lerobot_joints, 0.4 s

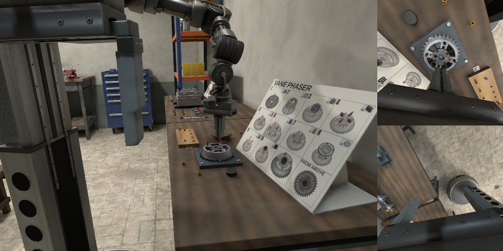R joints 121 73 -133 130 -75 -1 -131, 349 -452 296, 0 0 -100, -100 -9 0, 110. L joints 75 23 -115 98 -62 -17 -133, 442 182 90, -1 1 -100, -89 46 1, 4. Torso joints 887. Base. Camera 493 -627 352, -19 94 -27, 98 19 -3
{"right_j1.pos": 121.1, "right_j2.pos": 72.9, "right_j3.pos": -132.5, "right_j4.pos": 130.1, "right_j5.pos": -74.8, "right_j6.pos": -1.1, "right_j7.pos": -131.3, "right_grip.pos": 100, "left_j1.pos": 75.0, "left_j2.pos": 23.2, "left_j3.pos": -114.7, "left_j4.pos": 98.2, "left_j5.pos": -61.9, "left_j6.pos": -17.4, "left_j7.pos": -133.5, "left_grip.pos": 4, "t1.pos": 887.5, "forward.pos": 0.0, "left.pos": 0.0, "turn_left.pos": 0.0}

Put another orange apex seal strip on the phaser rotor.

{"right_j1.pos": 121.1, "right_j2.pos": 73.0, "right_j3.pos": -132.5, "right_j4.pos": 130.0, "right_j5.pos": -74.8, "right_j6.pos": -1.1, "right_j7.pos": -131.5, "right_grip.pos": 100, "left_j1.pos": 73.6, "left_j2.pos": 22.4, "left_j3.pos": -115.2, "left_j4.pos": 95.7, "left_j5.pos": -60.3, "left_j6.pos": -17.9, "left_j7.pos": -135.5, "left_grip.pos": 0, "t1.pos": 887.5, "forward.pos": 0.1, "left.pos": 0.0, "turn_left.pos": 0.0}
